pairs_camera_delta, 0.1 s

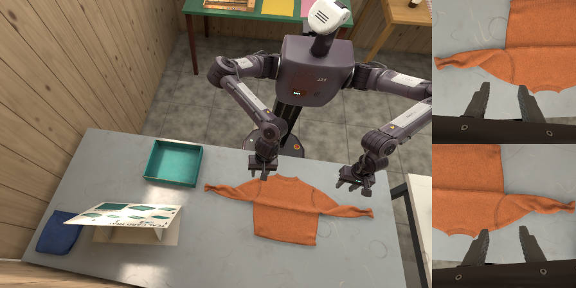R 186 128 1010, 4 56 82, -100 -2 5, 43. L 528 176 972, -1 56 83, -96 -24 15, 41. Base. Camera 1231, -3 -47 -88

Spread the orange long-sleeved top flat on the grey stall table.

R: position x=+14 y=+0 z=-4 rotation rx=+0.9 ry=+2.6 rz=+5.1 grip=-3 | L: position x=-15 y=-4 z=-2 rotation rx=+0.5 ry=-2.2 rz=-5.1 | base forward=+0 left=+0 turn_left=+0.0
